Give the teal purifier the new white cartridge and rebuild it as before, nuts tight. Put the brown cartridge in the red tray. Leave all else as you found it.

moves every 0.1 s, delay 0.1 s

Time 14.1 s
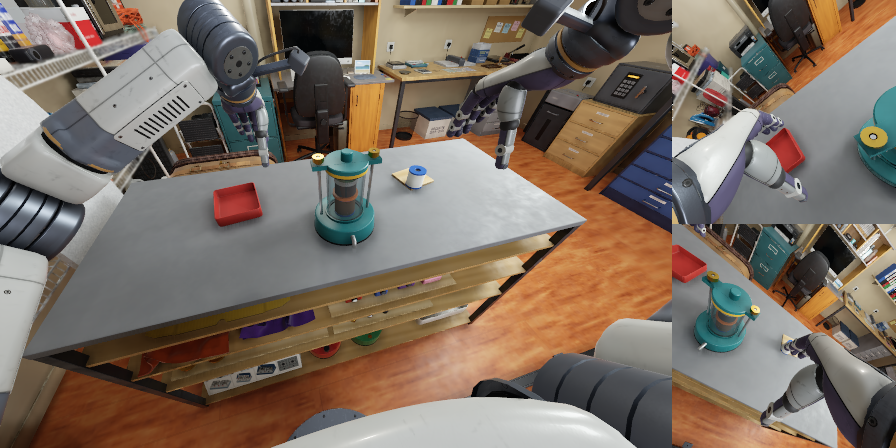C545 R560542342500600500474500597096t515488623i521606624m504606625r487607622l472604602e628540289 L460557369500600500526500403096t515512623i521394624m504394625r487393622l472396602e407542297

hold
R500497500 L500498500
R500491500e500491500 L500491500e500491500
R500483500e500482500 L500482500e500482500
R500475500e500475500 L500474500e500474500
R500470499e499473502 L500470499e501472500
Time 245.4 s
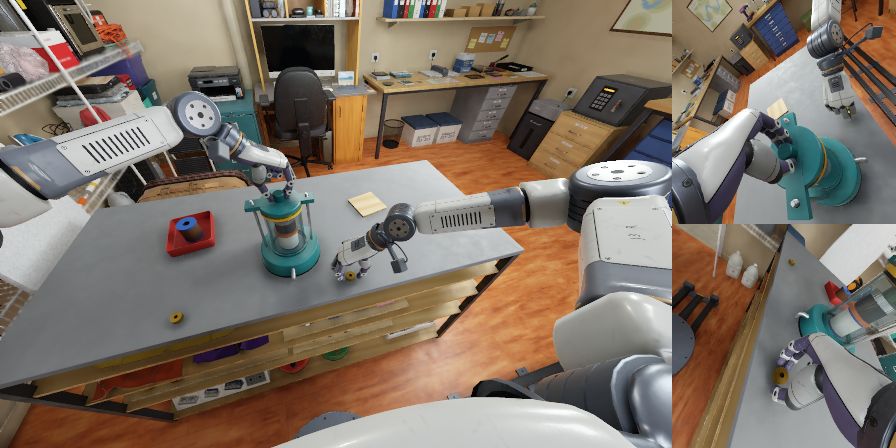C545 R511636337500600500400500500032t515523624i524570625m506571625r490540566l479539560e605552317 L465583360502600499412502453020t515472624i523437626m505437625r490458556l478458551e392540287

Lt501475492i498514495r500499499
hold
hold
hold
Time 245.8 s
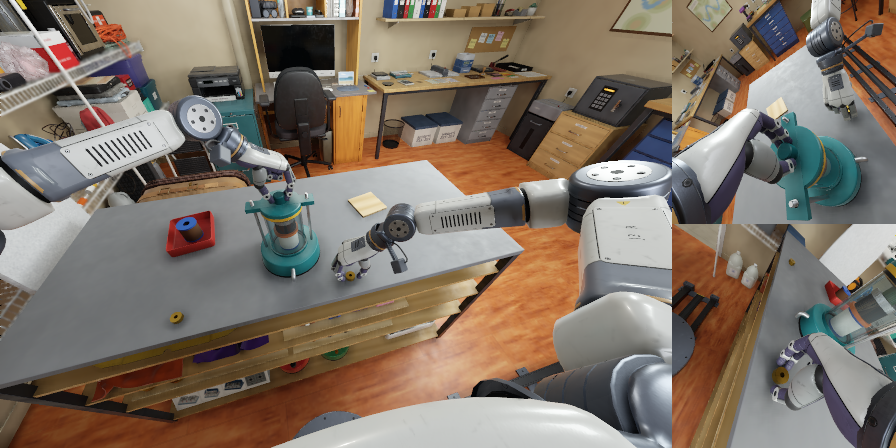C545 R511636337500600500400500500032t515523624i524570625m506571625r490540566l479539560e605552317 L465583360502600499412502453020t514472624i523437626m505437625r490457556l478458551e392540287

Rt500504500i500495500m500495500 L500501499t501487497i499507498m500507498
Lt501500500i500500501m500501500
Rt500504500i500495500m500495500 L500500499t500502500i500498500m500498500
Rt500504500i500495500m500495500 L500499500t500504500i500496500m500496500
Rt500504500i500495500m500495500 L500491500t500508499i500491499m500491499r500501502l500501501
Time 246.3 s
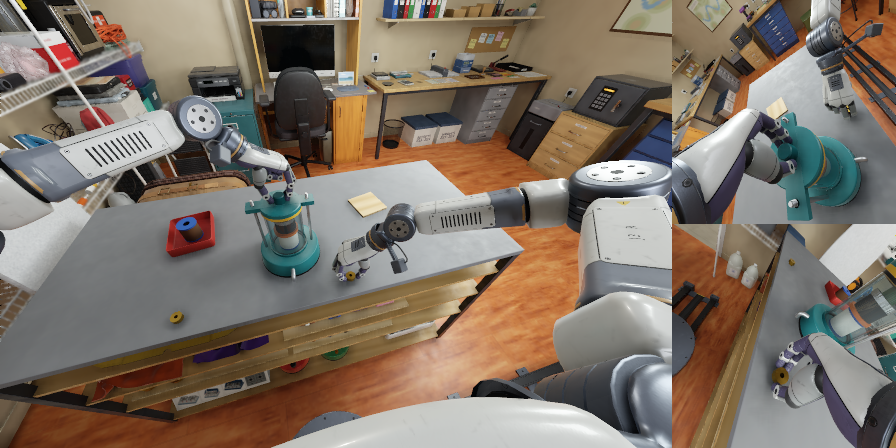C545 R511636337500600500400500500023t515528624i524565626m506565625r490540566l479539560e605552318 L465583359502600499412502453025t515475625i523435626m505435626r490457556l478458551e392540287

Rt500499500i500494500m500499500 L500481500i500491499m500491499r500502506l501503503e502488499
Rt500504499i499497499m500498499 L499471499500499500500t500504500i500494500m501494500r500501505l500502505e502483498
Rt501516496i498494498m500493497r500500498l500500498 L497469497500497500500t500500501i500499500m501498500r500501503e500482496
R500500500t503526491i498491496m499489495r500500497 L490475492500491500500t500499500r500501505l500500502e490483487
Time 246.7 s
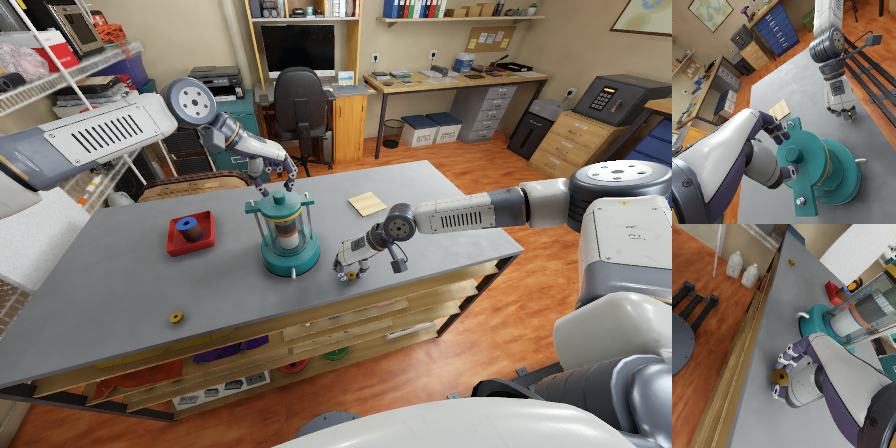C545 R511636337500600500400500500020t515528624i524562625m506563625r490540566l479539560e605552318 L465574359502600499412502452039t515481624i523426626m506426625r490459561l478461555e392535286

Rt502521493i499492497m499491496l501500497 L483485487500485500500m500501500r500501505l500499503
Ri499490497m500490496r500500497l501501497 L478494483500480500500t500499500
R499498500t501518494m500489496r500500497 L477498481500478500500l500500503
R500493500t501519494i498489497l500500497 L478502481500478500500
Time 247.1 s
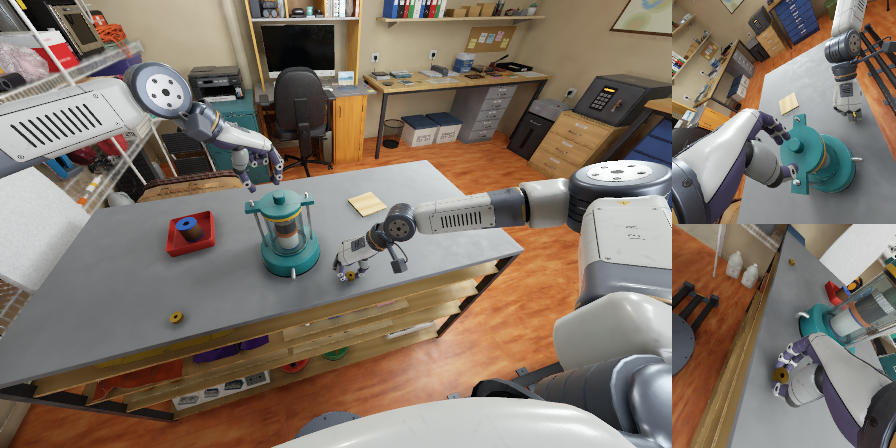C545 R511636337500600500400500500018t515530624i524562625m506564625r491540562l479539556e605552318 L458570353502600500426502433037t515479625i523427625m506427625r490460566l478460558e385529277

R500487500r500500497l500500498 L479504482499479500500
R499480501500501500500t502521493i498489496l500500498e502489498 L480506483499479500500e486488476
R498475503m500489495r500501497l500501498e502487498 L480508484499479500500l501500501
R496470504500502500500t502522493l500501498e502484498 L481511484500478501500
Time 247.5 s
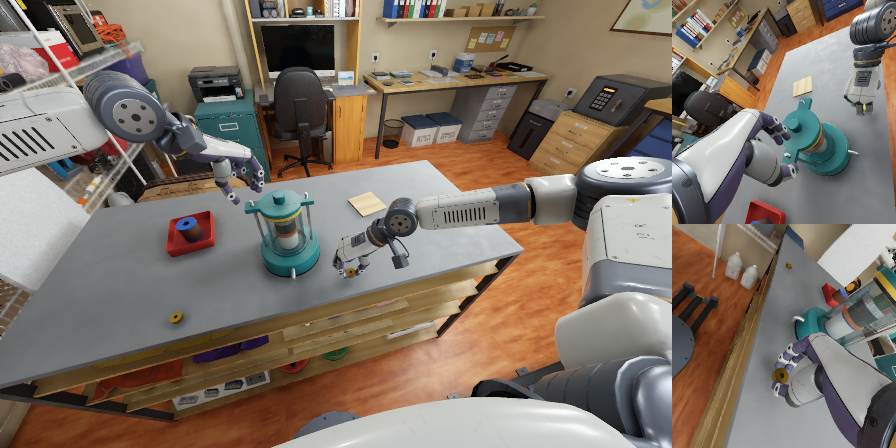C545 R510629337500600500400500501018t515530624i524561625m506563625r491540559l479540553e606549317 L450572347502600500447501415037t515479625i523427625m506427625r490460566l478461559e378525267

R495467504500503500500t502523492m500488495 L481513485500478501500
R492464506500505500500t502525491i497488496m499487495r499501498l500501499 L483515486500478500500
R491464508500506500500t503528489i497487495m499486494l500501499 L483518486499479500500
R490463509500506500500r499501499 L483520486499479500500
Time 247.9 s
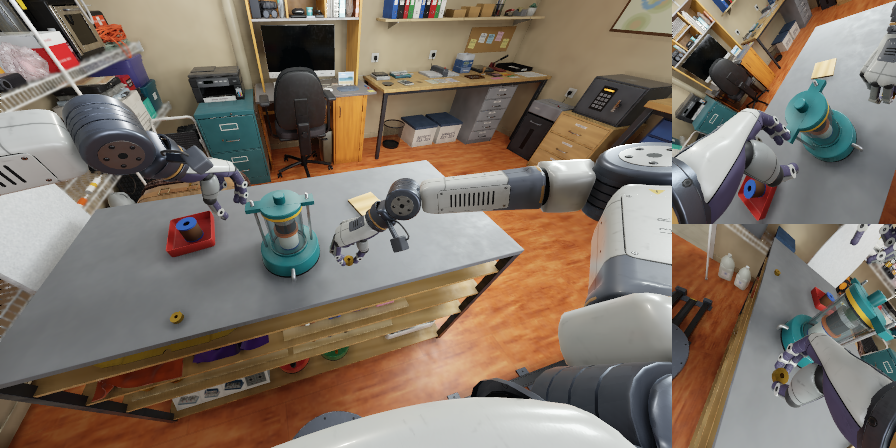C545 R508616339500600500400500506017t515530624i524561625m505563625r490541557l478541552e606544316 L443578341502600500474501403037t515479625i523427625m506427625r490460566l479461560e374524261

R490463510500506500500r500502499l500501499 L483520487499478500500
R490462510500507500500t502527490i498486495e494481501 L483520486500478500500
R490462509500507500500e493479501 L484519486500478500500
R490462509500507500500 L484520486499478501500
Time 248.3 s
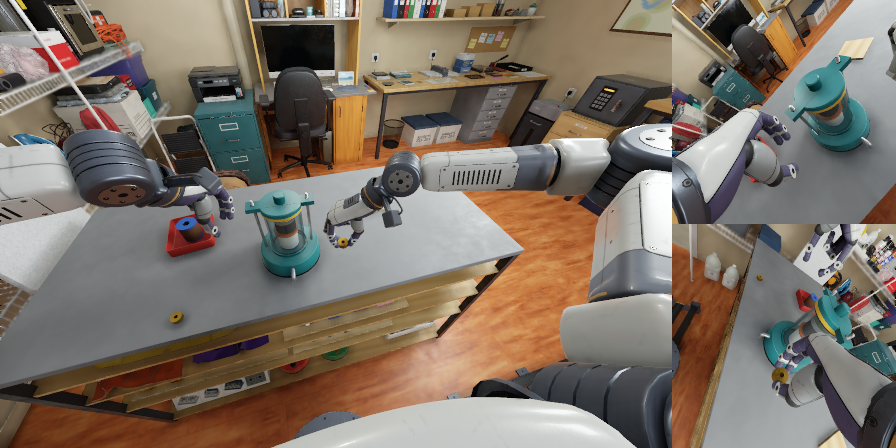C545 R504601343500600500401500515016t515531624i525562625m505562625r490543556l478542551e604537316 L436586336502600501502501400037t515479625i523427625m506427625r490460566l479461560e372525257

R490462509500506500500 L483520486499478500500e500501499
R490462510500506500500 L484520487499478500500
R489463510500506500500 L484519487500478500500
R488464510500507500500 L484519486500479501500
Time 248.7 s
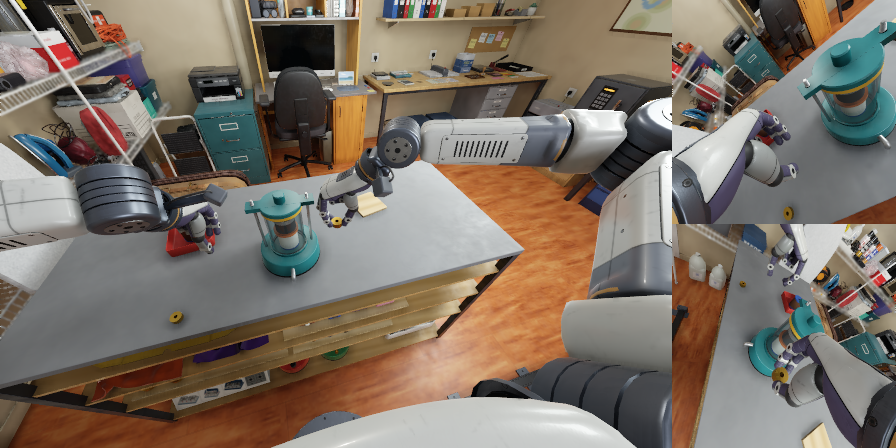C545 R500587347500600500403500523016t515531624i525562625m505562625r490543556l478542551e602530317 L430593331502600500531500405037t515479625i523427625m506427625r490460566l479461560e372527257

R487466511500507500500e485480503 L483520486499479501500
R485469514500507500500i496485494 L483520486499479500500
R482474516500507500500 L483520487499478500500
R478482520500507500500 L483520486500478500500
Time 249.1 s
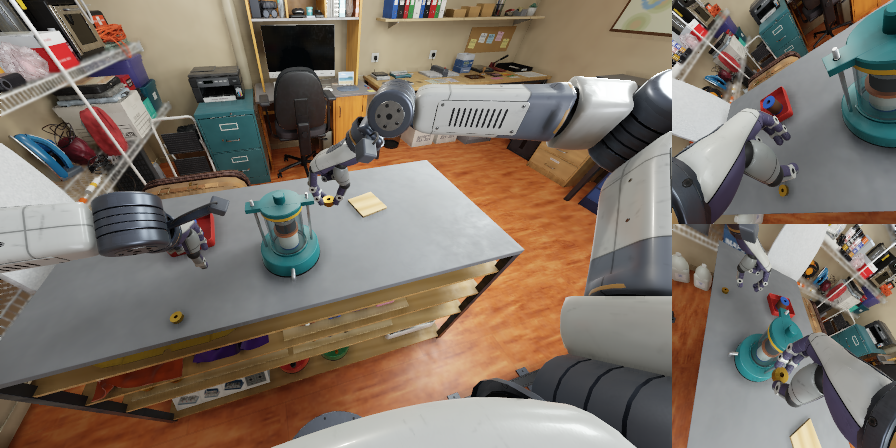C545 R494575352500600500405500532016t515531624i525562625m505562625r490543556l478542551e595524319 L423601325502600500557499418037t515479625i523427625m506427625r490460566l479461560e371530258

R476491522500506500500 L484519487500478501500e501506506
R476498522500506500500 L483520486499478501500e501506506
R478500520500505500500 L484520487499479501500e501507506
R482500517500504500500 L483520486499479500500e499509503
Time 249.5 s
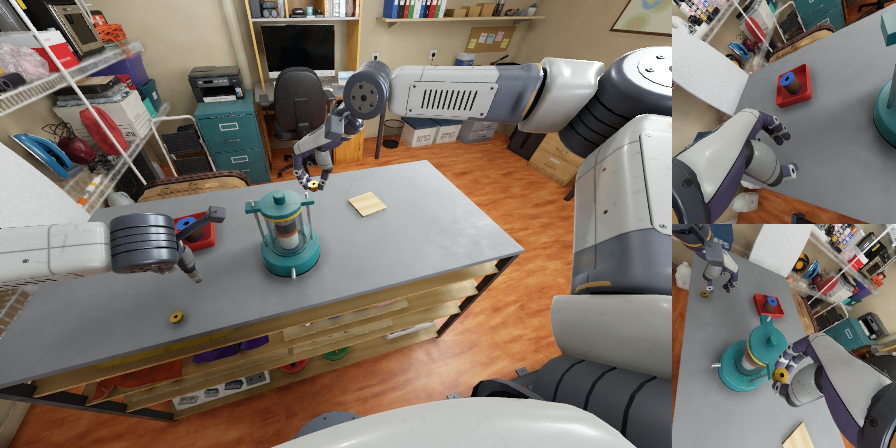C545 R485573360500600499408500540016t515531624i525562625m505562625r490543556l478542551e585521323 L417608320501600500578499437037t515479625i523427625m506427625r490460566l479461560e371533260

R486500513501503500500 L484520486500479500500
R492499507 L483520486500478500500
R497500503 L484520486500478500500
R500500500500500500500 L483519487499478500500
